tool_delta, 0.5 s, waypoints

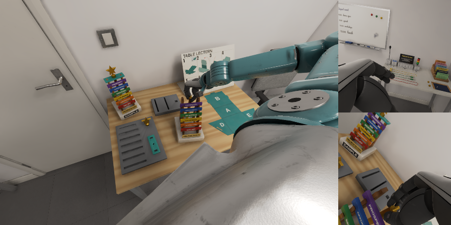R 106 458 464, 0 100 0, -55 0 84, 9, tips 15 35 124, 21 59 124, 4 59 125. L -593 134 -140, -61 64 46, 63 4 77, 96, tips 15 12 123, 21 -106 124, 4 -106 125. Base. Head -42 51. Camera 1479, 0 77 63, 100 0 0

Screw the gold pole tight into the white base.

R499504499500501620491t502512496i500494498m500495498 L500500500
